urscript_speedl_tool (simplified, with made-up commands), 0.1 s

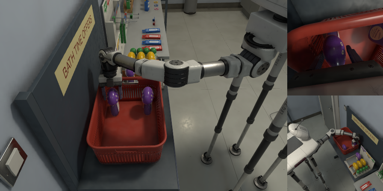R -176 731 782, 2 96 -27, 100 0 7, 70. Base. Camera 839, -2 68 73, 100 2 0

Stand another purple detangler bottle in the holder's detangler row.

speedl(in_tool([0.000, 0.000, 0.000, 0.00, 0.00, 0.00]), a=5)
rq_move(123)
set_base([0.000, 0.000, 0.00])
